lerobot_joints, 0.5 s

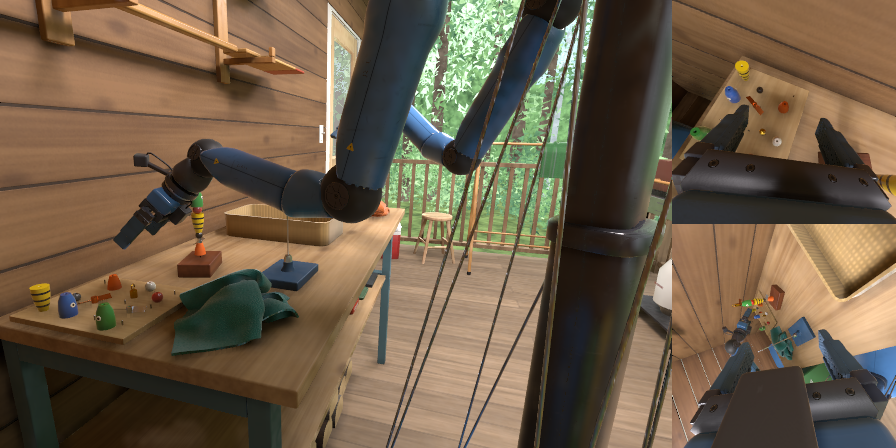R joints 9 24 99 55 -108 21, 581 -121 307, 17 77 -62, 0 -63 -78, 94. L joints 19 8 95 -20 -63 -151, 575 460 140, 50 50 -71, 71 -71 0, 94. Torso joints 801. Base. Camera -250 645 348, 73 -65 -24, -66 -75 2
{"right_j1.pos": 9.5, "right_j2.pos": 24.4, "right_j3.pos": 99.3, "right_j4.pos": 55.5, "right_j5.pos": -107.7, "right_j6.pos": 21.2, "right_grip.pos": 100, "left_j1.pos": 19.0, "left_j2.pos": 8.3, "left_j3.pos": 95.2, "left_j4.pos": -20.4, "left_j5.pos": -63.2, "left_j6.pos": -151.4, "left_grip.pos": 100, "t1.pos": 801.0, "forward.pos": 0.0, "left.pos": 0.0, "turn_left.pos": 0.0}

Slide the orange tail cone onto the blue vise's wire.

{"right_j1.pos": 9.4, "right_j2.pos": 24.4, "right_j3.pos": 99.4, "right_j4.pos": 55.4, "right_j5.pos": -107.7, "right_j6.pos": 21.3, "right_grip.pos": 100, "left_j1.pos": 21.9, "left_j2.pos": 16.9, "left_j3.pos": 76.0, "left_j4.pos": -20.3, "left_j5.pos": -52.3, "left_j6.pos": -150.6, "left_grip.pos": 47, "t1.pos": 801.0, "forward.pos": 0.0, "left.pos": 0.3, "turn_left.pos": 0.0}
